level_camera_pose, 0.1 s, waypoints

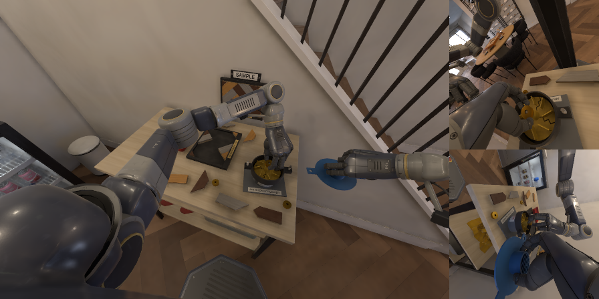R 368 400 278, 8 82 57, -99 0 13, 45, tips 15 15 124, 23 75 125, 6 75 126, -10 43 56, -22 42 51. L 165 436 339, 1 100 0, -30 0 95, 25, tips 15 -26 124, 24 -66 125, 7 -66 125, -9 -40 66, -21 -39 59. Base. Head 20 47. Camera 556, 0 73 68, 100 0 0
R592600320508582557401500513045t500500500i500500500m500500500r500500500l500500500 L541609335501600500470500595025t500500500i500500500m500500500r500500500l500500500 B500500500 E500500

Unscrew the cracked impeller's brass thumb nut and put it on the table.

R592600319507582557401500513031t501523496i499489498m501489497l501499501 L541609335500600500479500598024i499500500m500499500 B500501501 E495500
